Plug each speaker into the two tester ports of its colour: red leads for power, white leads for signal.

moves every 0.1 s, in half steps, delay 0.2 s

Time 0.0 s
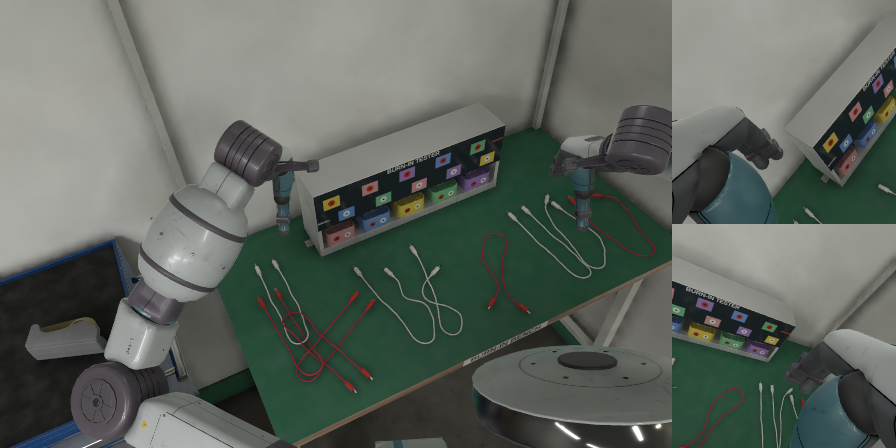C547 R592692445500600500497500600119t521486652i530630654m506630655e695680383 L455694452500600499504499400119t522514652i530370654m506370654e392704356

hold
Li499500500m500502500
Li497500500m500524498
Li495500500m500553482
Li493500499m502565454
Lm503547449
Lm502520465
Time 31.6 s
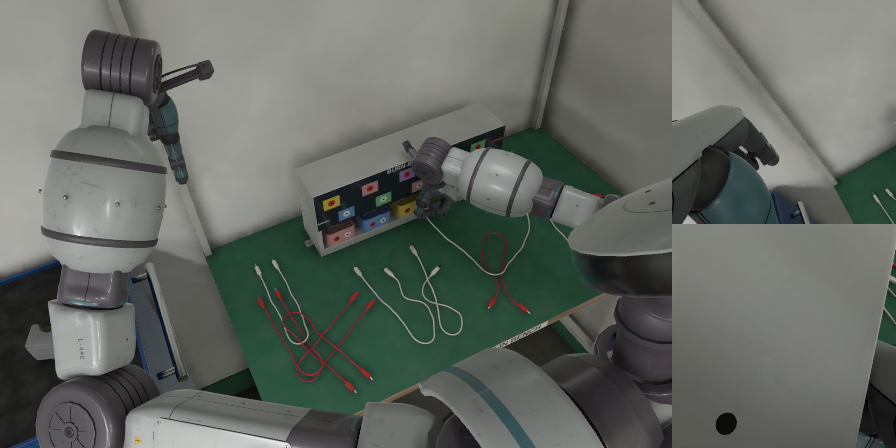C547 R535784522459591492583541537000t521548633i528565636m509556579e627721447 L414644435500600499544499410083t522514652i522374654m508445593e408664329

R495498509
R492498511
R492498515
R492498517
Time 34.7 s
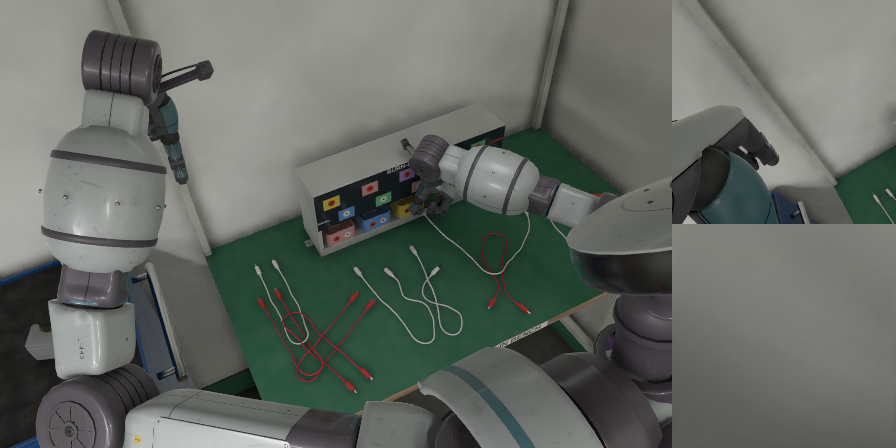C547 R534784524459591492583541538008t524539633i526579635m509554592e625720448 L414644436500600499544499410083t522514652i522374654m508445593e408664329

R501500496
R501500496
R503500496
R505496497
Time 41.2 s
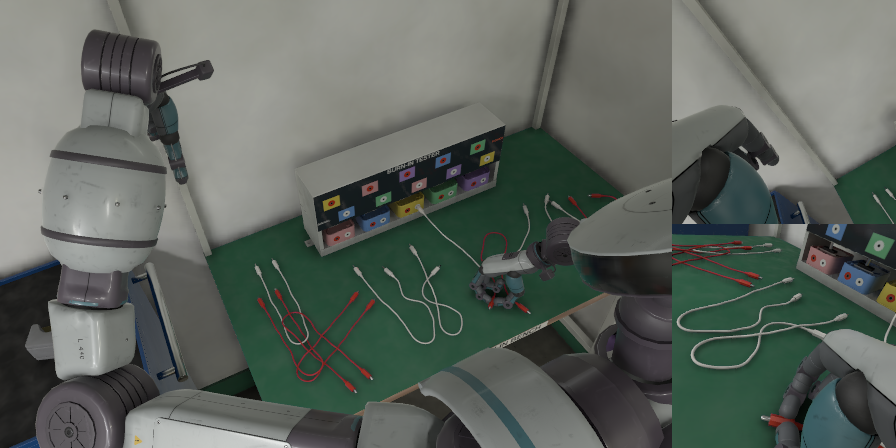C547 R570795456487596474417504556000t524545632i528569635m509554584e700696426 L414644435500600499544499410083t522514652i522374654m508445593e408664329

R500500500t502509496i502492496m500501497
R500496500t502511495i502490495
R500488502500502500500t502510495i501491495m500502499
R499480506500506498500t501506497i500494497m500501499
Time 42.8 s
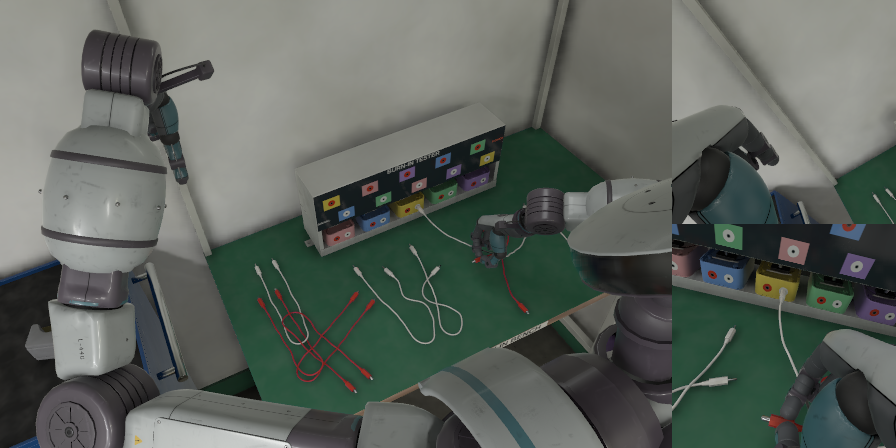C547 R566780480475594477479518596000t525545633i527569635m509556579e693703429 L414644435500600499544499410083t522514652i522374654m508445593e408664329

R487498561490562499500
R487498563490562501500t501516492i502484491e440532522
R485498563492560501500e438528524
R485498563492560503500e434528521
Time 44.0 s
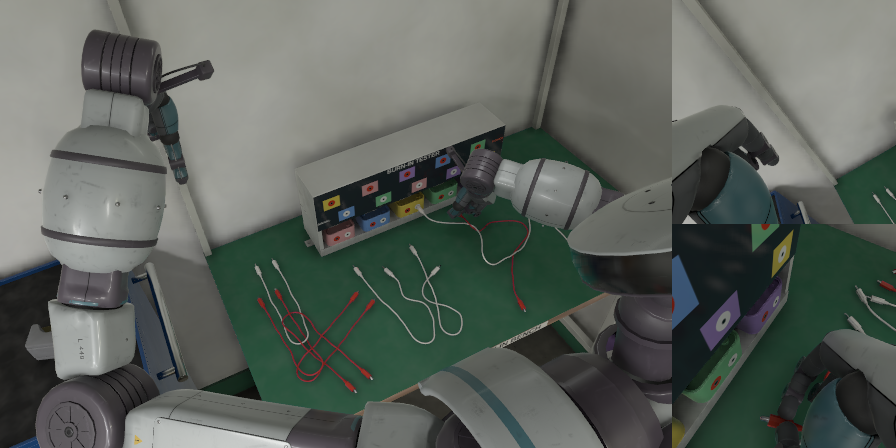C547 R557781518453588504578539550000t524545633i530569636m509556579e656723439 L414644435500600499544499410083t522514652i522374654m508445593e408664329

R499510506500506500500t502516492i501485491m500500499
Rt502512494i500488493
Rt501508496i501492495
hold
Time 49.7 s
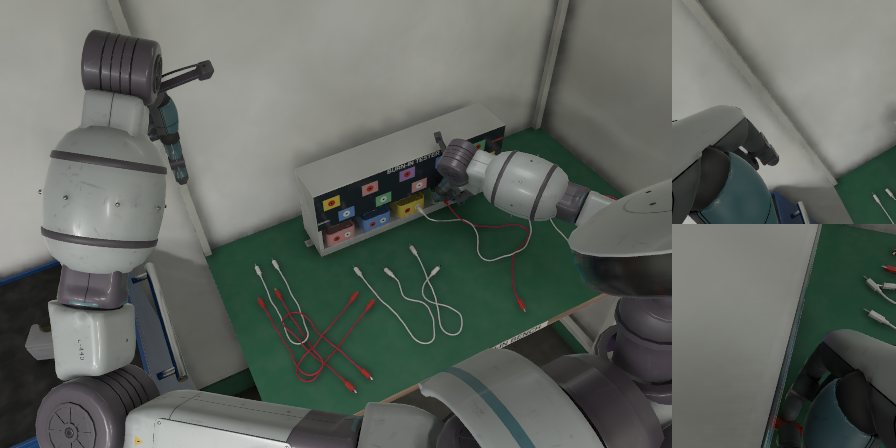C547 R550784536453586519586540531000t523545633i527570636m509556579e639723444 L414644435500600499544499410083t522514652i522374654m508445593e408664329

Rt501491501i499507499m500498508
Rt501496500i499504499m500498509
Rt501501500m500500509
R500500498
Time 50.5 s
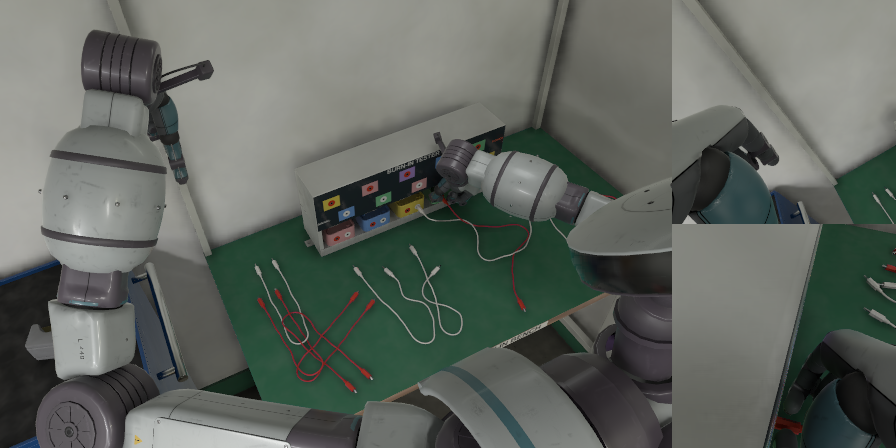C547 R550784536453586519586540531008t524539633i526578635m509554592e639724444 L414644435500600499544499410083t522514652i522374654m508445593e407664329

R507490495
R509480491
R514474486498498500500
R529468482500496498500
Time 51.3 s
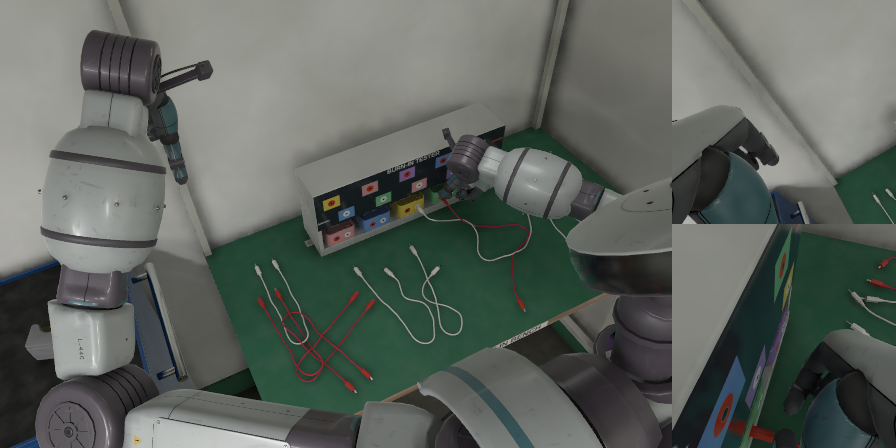C547 R556777532454587518586539533008t524539633i526578635m509555593e648722442 L414644435500600499544499410083t522514652i522374654m508445593e407664329

R620494497506474483500e604460478
R625500501508474483500e605456472
R627504502508474483500e604452466
R627504502508474483500e600448464
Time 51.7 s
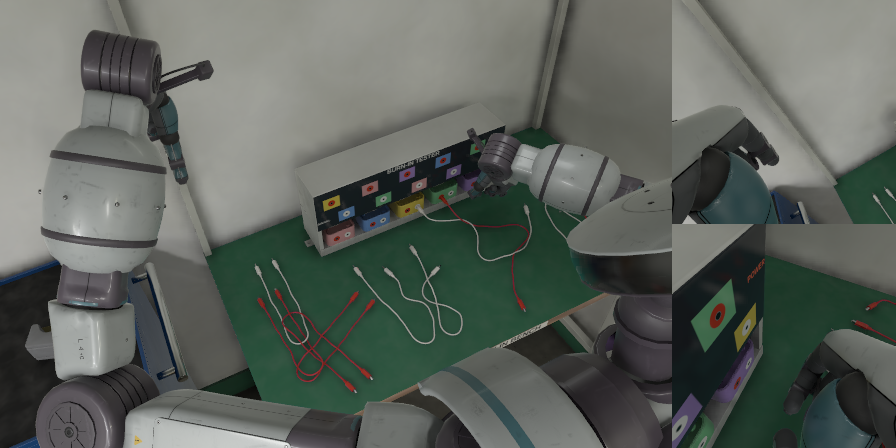C547 R574773529460590515584530545008t524539633i526578635m509555593e668715439 L414644435500600499544499410083t522514652i522374654m508445593e407664329

R627508502510474483500e599444459
R625510501512474484500e593444457
R619512501512476486500e583442457
R607524501512478488500
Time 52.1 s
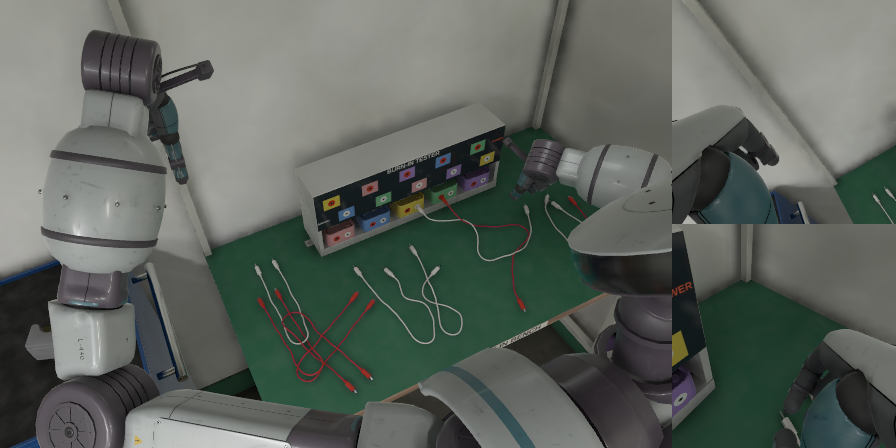C547 R605775530470594515576514564008t524539633i526578635m509555593e689704432 L414644435500600499544499410083t522514652i522374654m508445593e408664329

R593534501510482489500
R571542500507486491500
R550540501507490495500
R530534500505494497500
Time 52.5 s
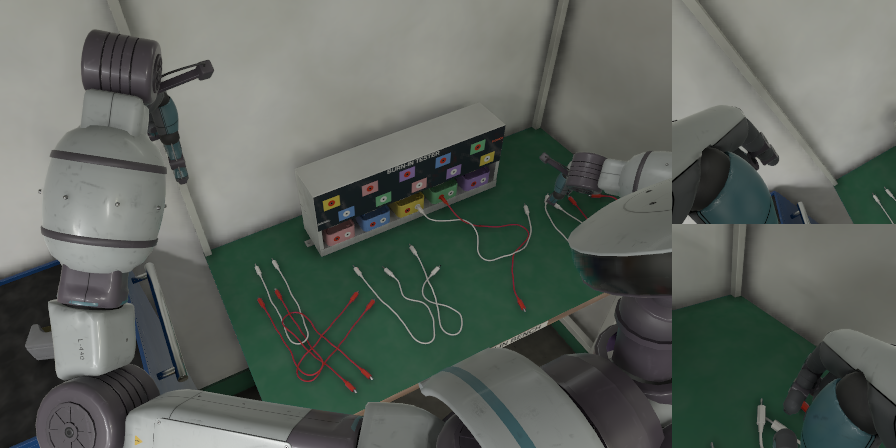C547 R628779530477596518565501576008t524539633i526578635m509555593e704694423 L415644435500600499544499410083t522514652i522374654m508445593e408664329

R518524501504496499500
R508514501
hold
hold
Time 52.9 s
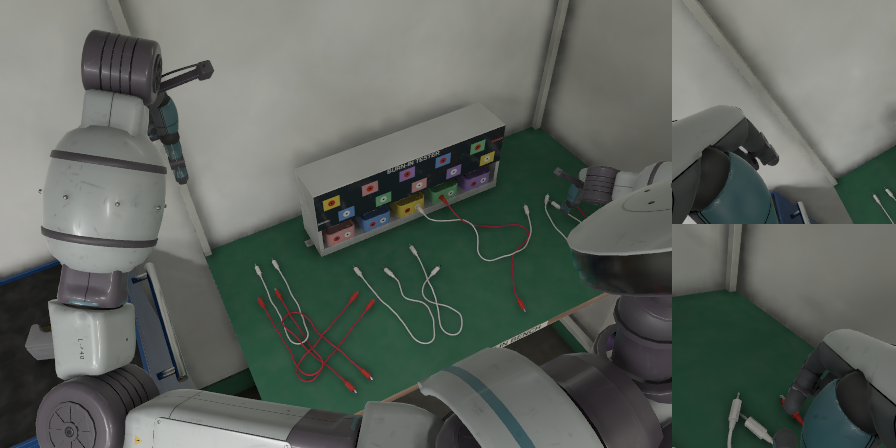C547 R636786530479596520560497580008t524539633i526578635m509555593e707693420 L414644435500600499544499410083t522514652i522374654m508445593e407664329

hold
R493506505t500498500i500502500
R484514510500500498500
R477522517t500498500
R475528521500502498500
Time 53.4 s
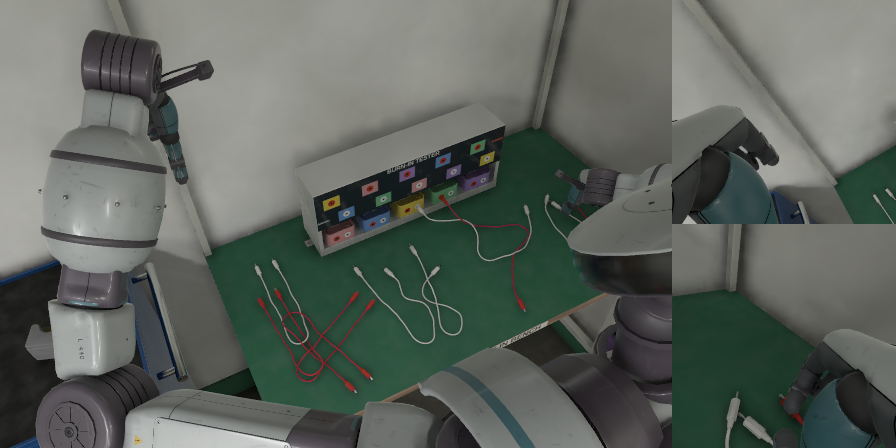C547 R636788531478595521560496580008t524538633i526579635m509555593e706694420 L414644435500600499544499410083t522514652i522374654m508445593e408664329

R482528516
R489526507
R498518502e493506505
R500512500
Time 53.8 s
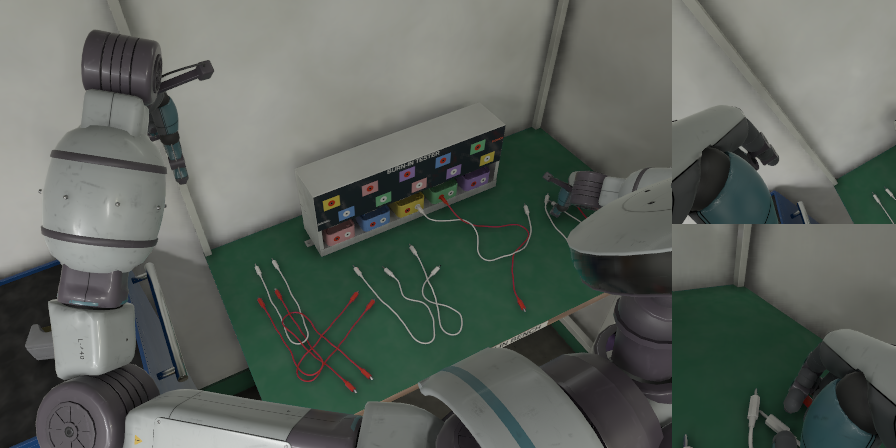C547 R631793534480596521561496579011t524537633i526580635m509555593e701701423 L414644436500600499544499410083t522514652i522374654m508445593e408664329

hold
hold
hold
Rt500498501
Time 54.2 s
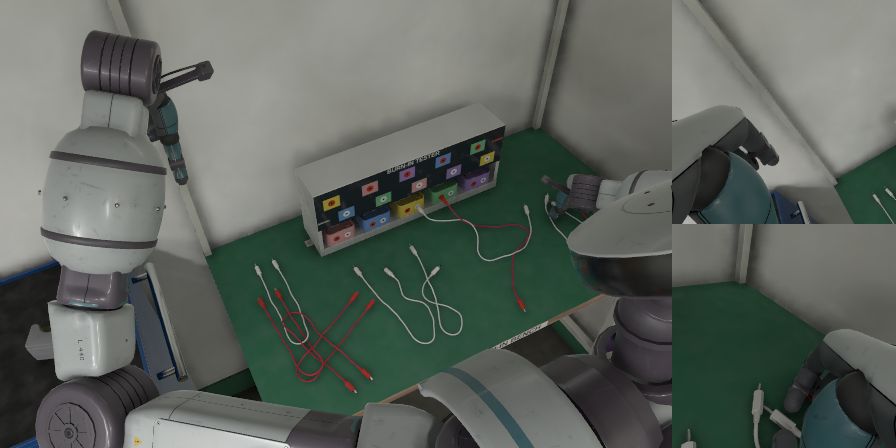C547 R631795534480596521561496579010t525537632i526580635m509555593e700701423 L414644435500600499544499410083t522514652i522374654m508445593e407664329

Rt500501501i500498500
Rt499504501i500495500
R500504502
R502502502t500503501i501495500
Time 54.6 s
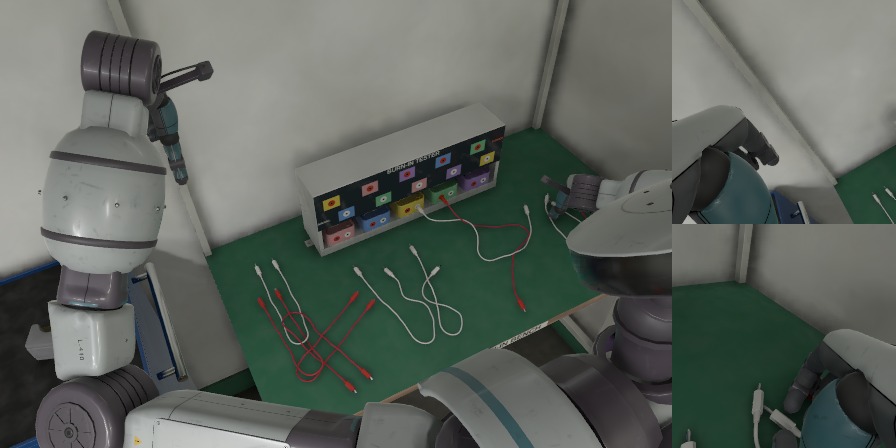C547 R631795534480596521561496579010t525537632i526579635m509555593e700701423 L414644435500600499544499410083t522514652i522374654m508445593e407664329

Rt500502501i501495500
Rt500502500i501495500
Rt500503500i501495500
Rt499504500i500495500
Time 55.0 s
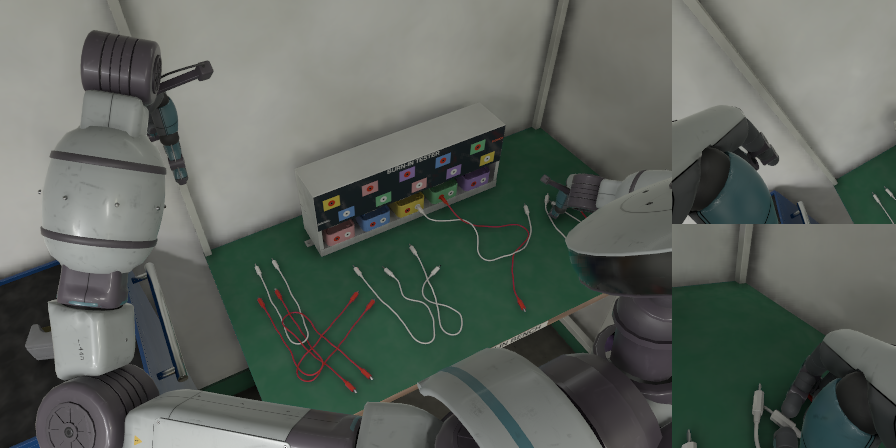C547 R631795534480596521561496579003t524540633i527572635m509555593e700701423 L414644435500600499544499410083t522514652i522374654m508445593e407664329

Rt500502499i500498498
Rt500502499i500498498m500500498
Rt501504498i501496498m500500497
Rt500504499
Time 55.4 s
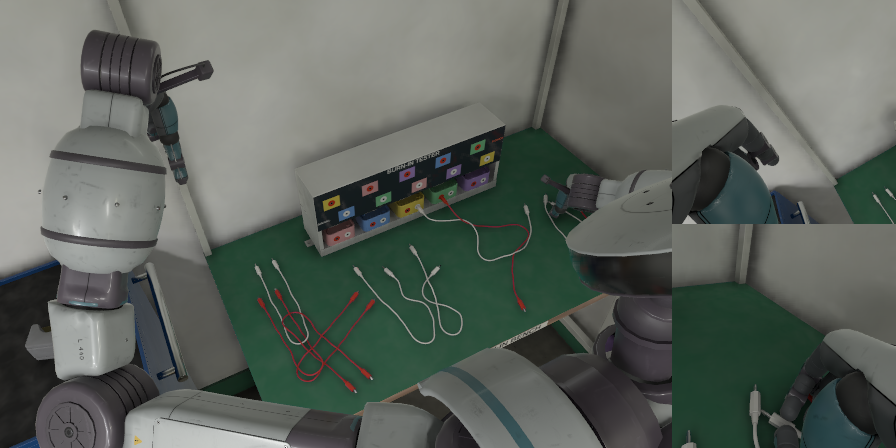C547 R631795534480596521561495579000t524542633i527570635m509555593e700701423 L414644435500600499544499410083t522514652i522374654m508445593e407664329

Rm500500498
hold
hold
R500498500
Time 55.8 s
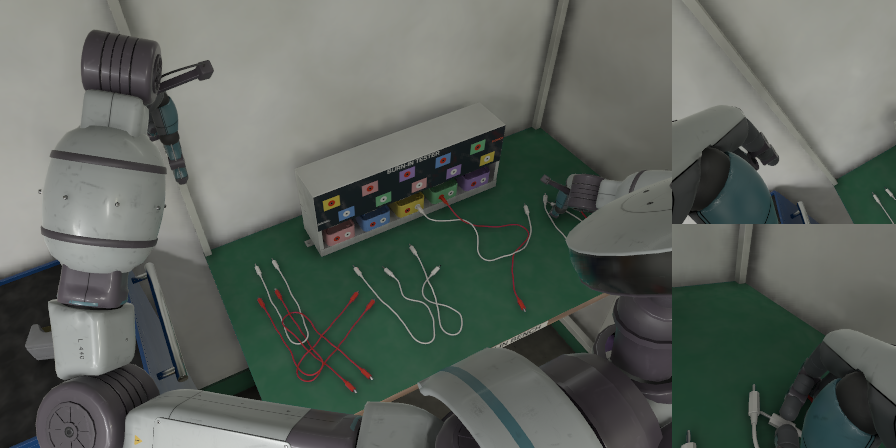C547 R631795534480596521561495579000t524543633i528569635m509555589e700701423 L414644435500600499544499410083t522514652i522374654m508445593e407664329

R500496500
R498486500
R492476499500502500500
R478466497498504502500
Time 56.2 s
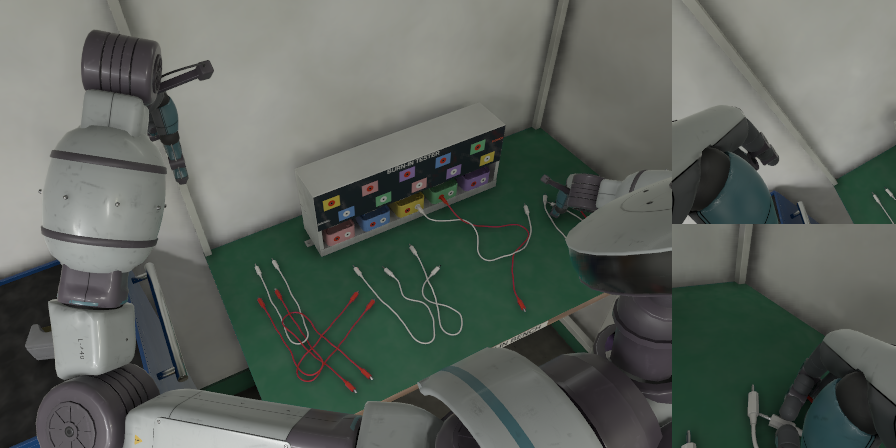C547 R631795534480596521561495579000t523543633i528569635m509555589e700701423 L414644435500600499544499410083t522514652i522374654m508445593e407664329

R462460497495506505500
R442456496491512507500
R422460491486516510500t502504499
R404468491484520512500m500500499e445526535
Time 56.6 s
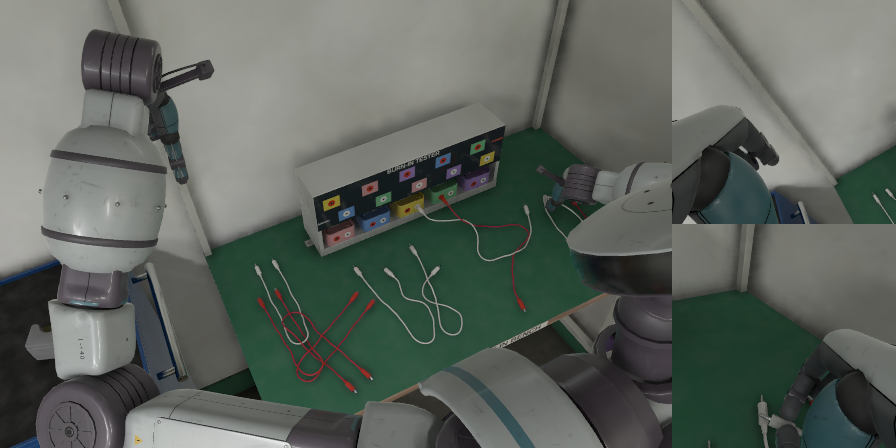C547 R625787534478596520564498577000t523543633i528569635m509555589e700700424 L414644435500600499544499410083t522514652i522374654m508445593e407664329

R392476489484522514500e432532539
R385482488484524516500
R385492486483526518500
R385494488485526520500
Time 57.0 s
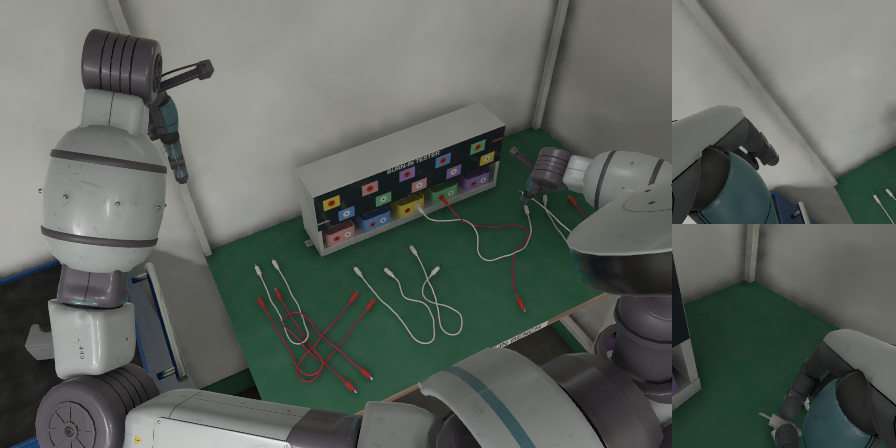C547 R605780531471595514574513566000t524543633i528569635m509555588e689705431 L414643435500600499544499410083t522514652i522374654m508445593e408664329

R386496490485524520500e415538528
R394506489487522518500i500496498e420534523
R406512491490518515500e425532516
R425520489492514511500t501505498i501495498m500500499e438530507
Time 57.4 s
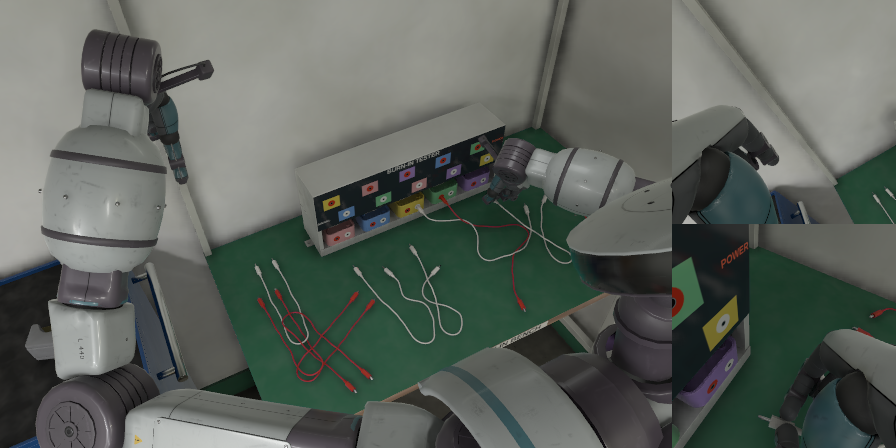C547 R580779529460591510582531549000t524544633i528569635m509555588e672715437 L414644435500600499544499410083t522514652i522374654m508445593e407664329

R442518494497512510500i501494498e453524503
R464520495497508506500t501506497i501494497m500500498
R480516497499504504500t501507497i501493496m500500497
Rt502508497i502492496m500500496
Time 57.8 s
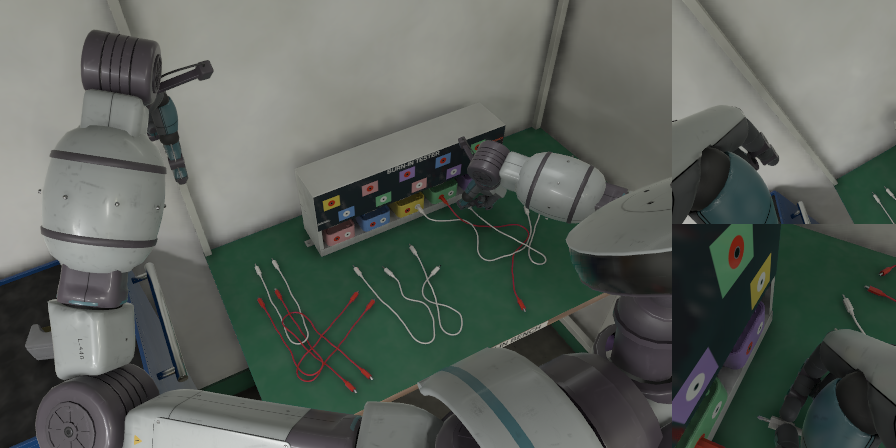C547 R565783527454588510583539539000t524543633i527568636m509555587e658721439 L414644435500600499544499410083t522514652i522374654m508445593e408664329

R498504500m500500496
Rm500500496
hold
R500500502t501508496m500501497
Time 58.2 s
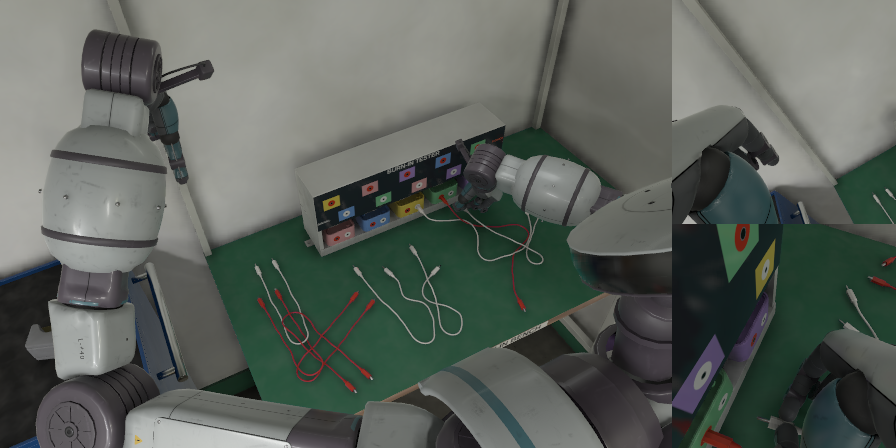C547 R563784527453587510583540538000t525544633i528568636m509555582e656723439 L414644435500600499544499410083t522514652i522374654m508445593e408664329

R495498509498504500500
R489498521498508500500
R486498530498508500500
R483500534498508498500
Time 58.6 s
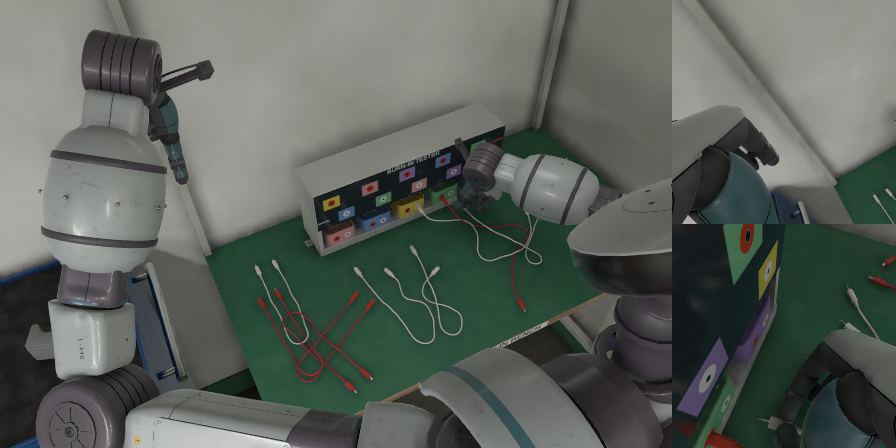C547 R562784528453588511584541536000t525544633i528568636m509556579e655723440 L414644435500600499544499410083t522514652i522374654m508445593e407664329

R486498528
R489500521t502509496i501491495
R496502514500502500500t502508496i501492495
R495498509
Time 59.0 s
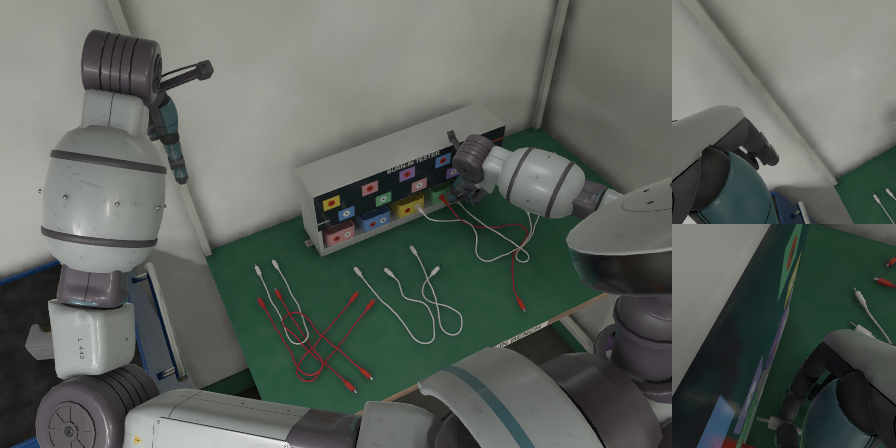C547 R559784534454588512586540532000t525544633i528568636m509556579e647722443 L414644436500600499544499410083t522514652i522374654m508445593e408664329

R497498506
R497500506
Rt502510495i501490494
Rt502512495i501489493
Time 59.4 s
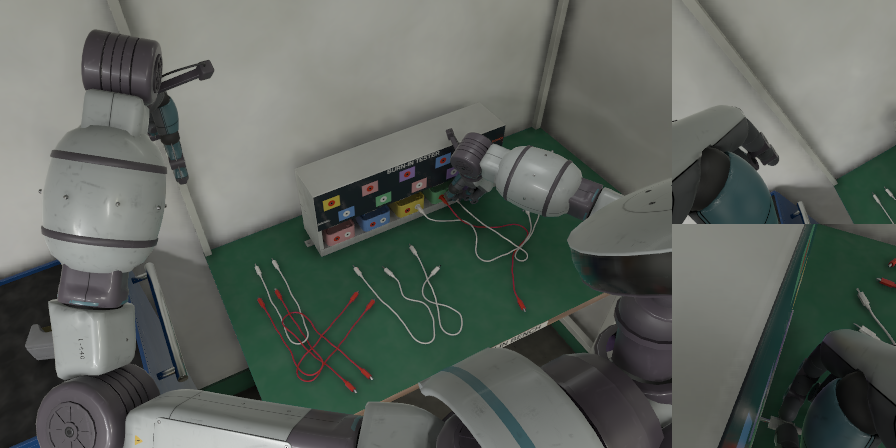C547 R559784536454588512586541531000t524544633i528568636m509556579e645722443 L414644435500600499544499410083t522514652i522374654m508445593e408664329

Rt503513494i502487492
Rt504515493i503486491
Rt504517491i504483489
hold
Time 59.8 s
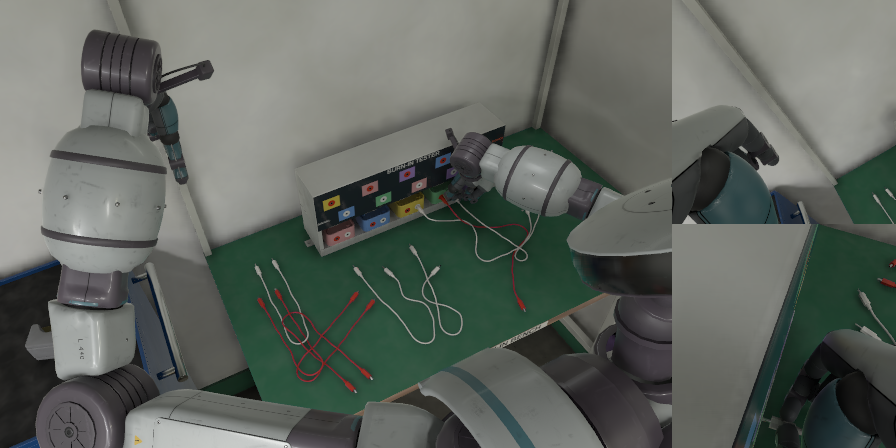C547 R559784536454588512586541531000t524544633i527568636m509556579e645722443 L414644435500600499544499410083t522514652i522374654m508445593e407664329

R499500504
hold
R497500506
R497500508
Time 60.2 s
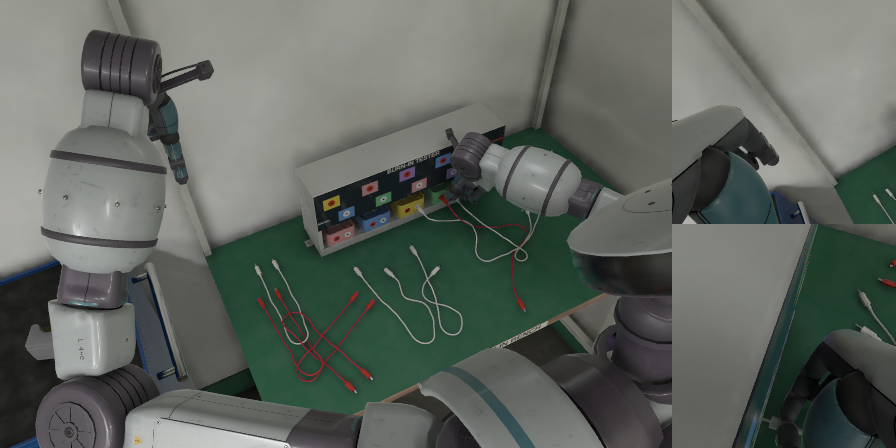C547 R559784536454588512586540531000t524544633i527568636m509556579e644722443 L414644435500600499544499410083t522514652i522374654m508445593e407664329

R497500510
R497500510
R497500510
R496500512
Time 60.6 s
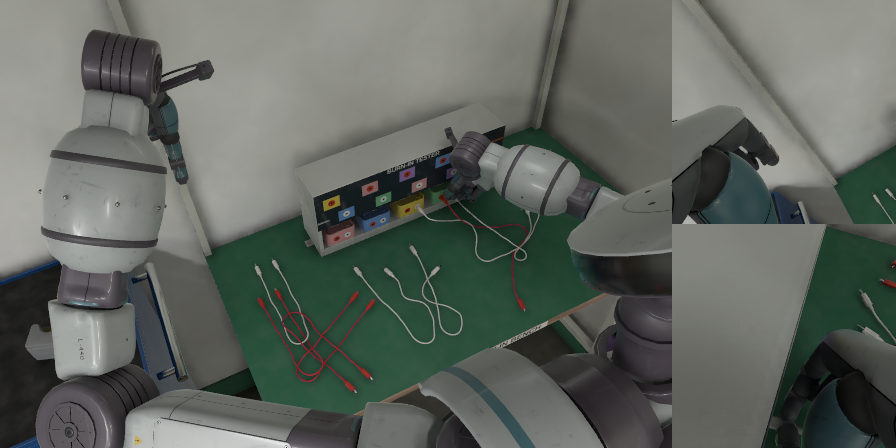C547 R558784537454588512586541531000t524544633i527568636m509556579e644722444 L414644435500600499544499410083t522514652i522374654m508445593e408664329

R494500513
R494500515
R494500517e491490509
Rt504516492
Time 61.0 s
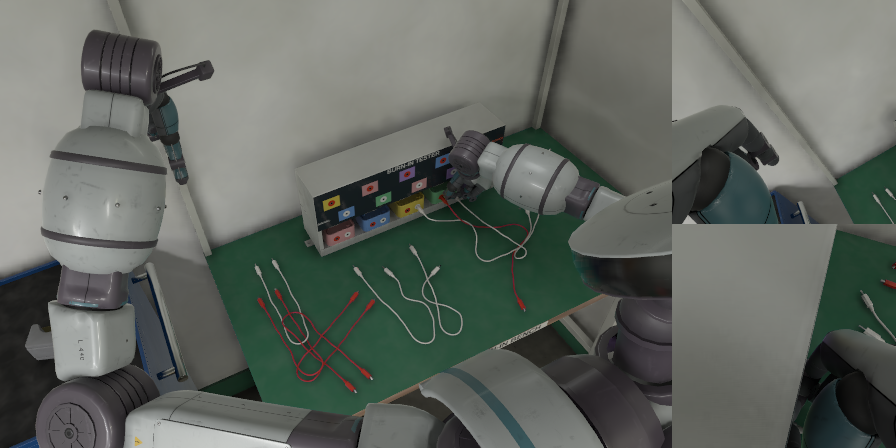C547 R558784538454588512586540531000t523545633i527568636m509556579e643722444 L415643435500600499544499410083t522514652i522374654m508445593e408664329

R494500513
R497500510
hold
R500502502
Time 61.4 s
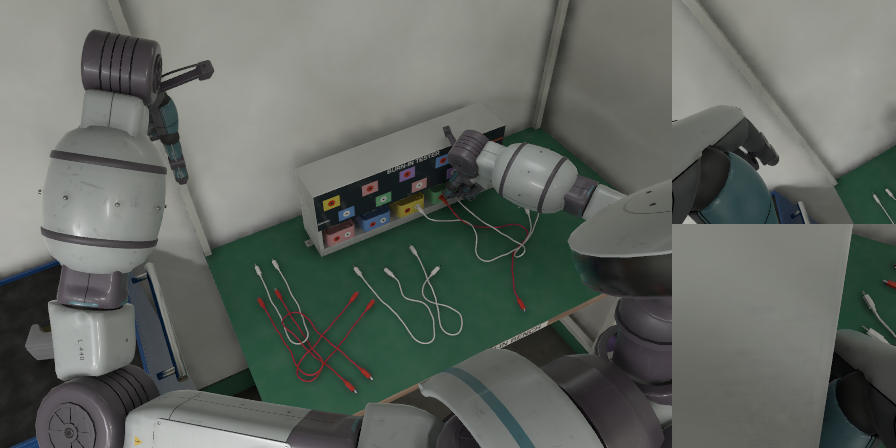C547 R557784539454588512586540531000t522545632i527568636m509556579e642721445 L415643435500600499544499410083t522514652i522374654m508445593e408664329

hold
hold
hold
R500500500500500500500
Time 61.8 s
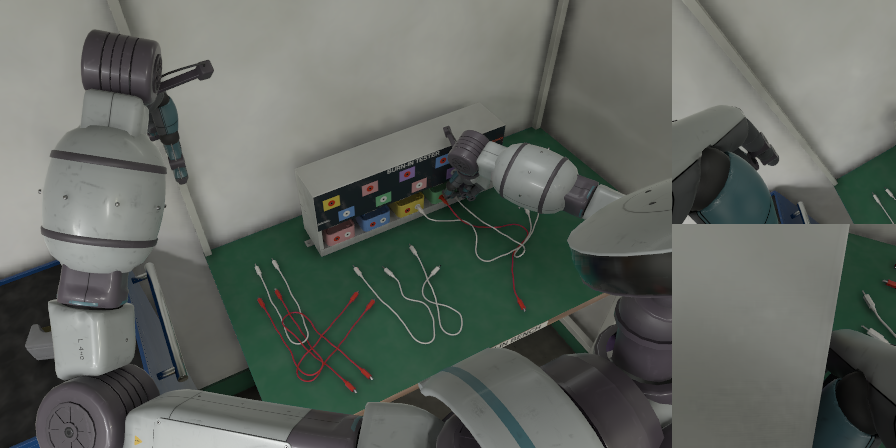C547 R557784539454588512586540531000t523545633i527568636m509556579e642721445 L414644435500600499544499410083t522514652i522374654m508445593e408664329

hold
hold
hold
R500500500
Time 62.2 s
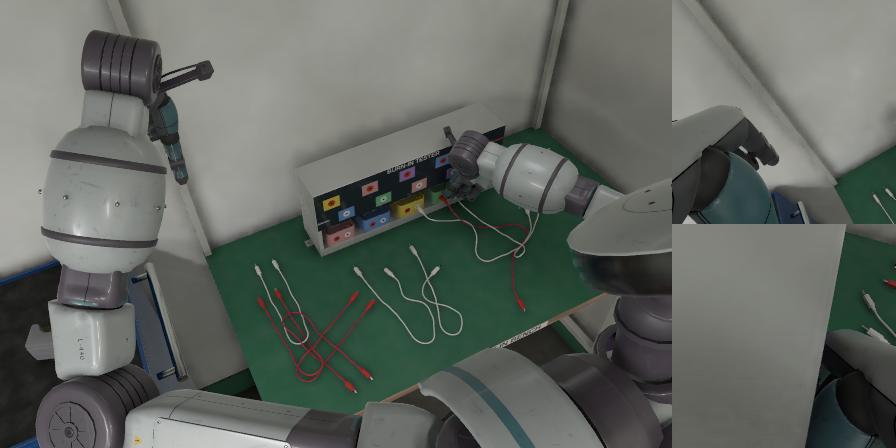C547 R558784539454588512586540532000t523545633i527568636m509556579e643721445 L414644435500600499544499410083t522514652i522374654m508445593e408664329

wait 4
R500500502t502509496i502490495
R497500508t500501500i500499500
R497500510t500499500i500501500
hold
Rt501499500i500501500
Rt501498500i500502500
